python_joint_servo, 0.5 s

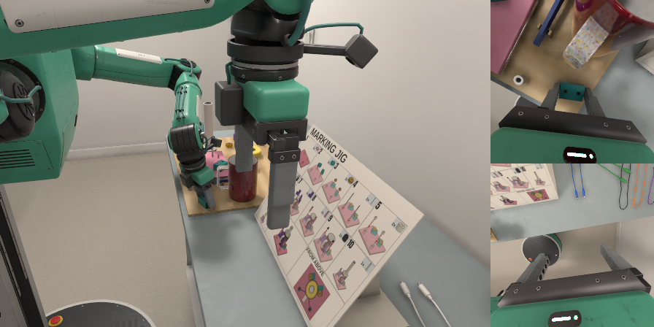R joints 11 112 1 105 114 -96 15, 424 -549 384, 0 0 -100, 0 -100 0, 110. L joints 77 16 -104 113 58 -87 123, 456 0 27, 24 9 -97, 37 -93 0, 48. Torso joints 660. Base. Camera 313 -871 579, 26 86 -44, 96 -28 2
right.servo_j([0.197, 1.948, 0.012, 1.839, 1.987, -1.674, 0.255])
right.gripper.move(0.110)
left.servo_j([1.337, 0.282, -1.815, 1.969, 1.014, -1.522, 2.154])
left.gripper.move(0.048)
torso.move(0.660)
base.move(0.000, 0.000, 0.000)

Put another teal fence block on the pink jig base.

left.servo_j([1.374, 0.289, -1.795, 2.003, 1.048, -1.546, 2.163])
left.gripper.move(0.033)
